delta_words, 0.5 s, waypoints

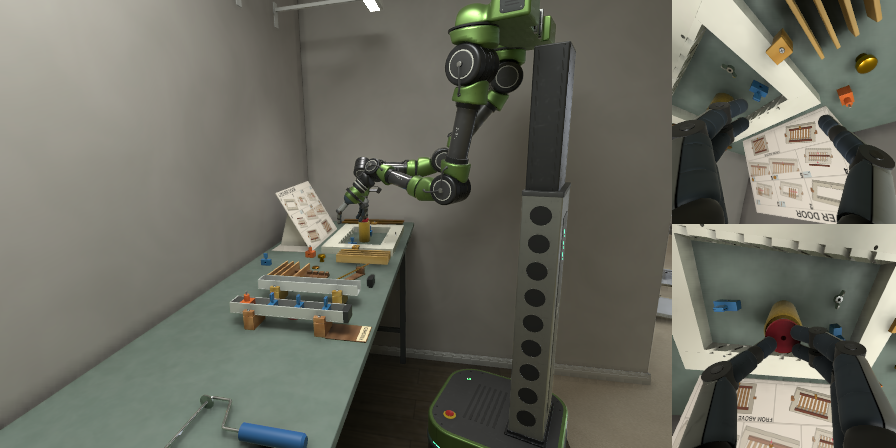R 115 377 1804, 0 100 0, -8 0 -100, 15, tips 0 -17 145, 12 16 146, -12 16 146. L 42 351 1600, -20 91 37, -88 0 -48, 77, tips 0 48 145, 12 -47 147, -12 -47 146. Base. Camera 507, -1 23 97, 100 4 0

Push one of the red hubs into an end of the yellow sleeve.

R down 19 open 2t500499500i500501500m500501500 L right 0 open 1t500500500i500500500m500500500 B500500500
